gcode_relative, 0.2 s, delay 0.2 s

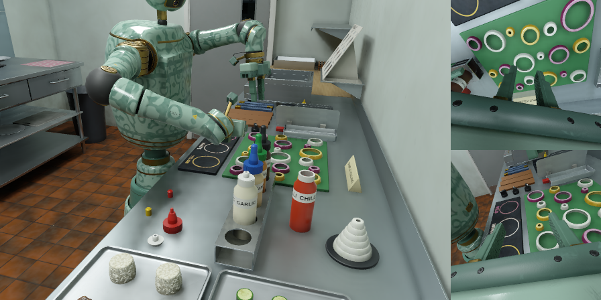R 418 -277 1040, 0 95 -30, 100 0 -1, 72. L 466 -109 1098, 16 -10 -98, 51 86 -1, 30. Base. Camera 645 -1255 1387, -23 89 -39, 97 26 2

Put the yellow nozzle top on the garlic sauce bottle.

M100 (base) 1.1 34.0 0.0
